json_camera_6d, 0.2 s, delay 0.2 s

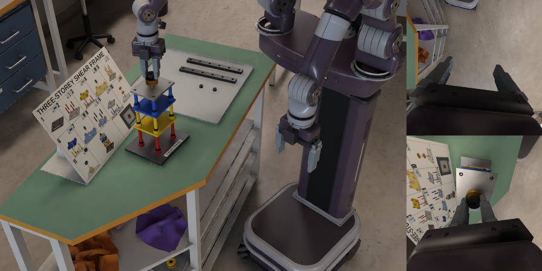R -168 -201 1701, 2 76 65, 97 15 -20, 28. L 247 57 1402, 2 76 65, 71 44 -55, 94. Base. Camera 2031, -2 -76 -65
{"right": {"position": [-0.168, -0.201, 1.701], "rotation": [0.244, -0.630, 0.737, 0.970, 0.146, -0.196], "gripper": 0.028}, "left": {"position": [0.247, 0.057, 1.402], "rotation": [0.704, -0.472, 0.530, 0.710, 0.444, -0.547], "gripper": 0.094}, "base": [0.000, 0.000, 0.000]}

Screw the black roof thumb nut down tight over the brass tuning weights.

{"right": {"position": [-0.169, -0.200, 1.702], "rotation": [0.888, -0.307, 0.341, 0.459, 0.570, -0.681], "gripper": 0.022}, "left": {"position": [0.247, 0.057, 1.402], "rotation": [0.704, -0.471, 0.531, 0.710, 0.445, -0.546], "gripper": 0.094}, "base": [0.000, 0.000, 0.000]}
